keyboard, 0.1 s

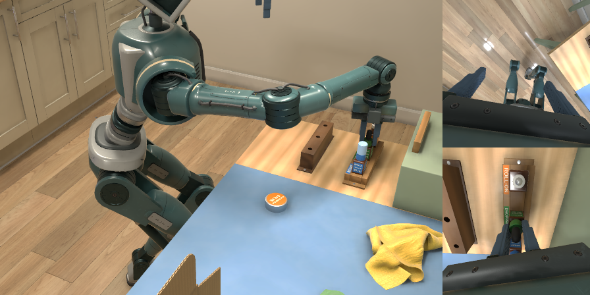R 402 804 1263, -1 100 -1, 98 1 -19, 23. L 132 587 1711, 0 100 0, 15 0 -99, 110. Base. Camera 1687, 0 55 84, 100 0 0

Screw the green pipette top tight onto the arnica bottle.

R> z11
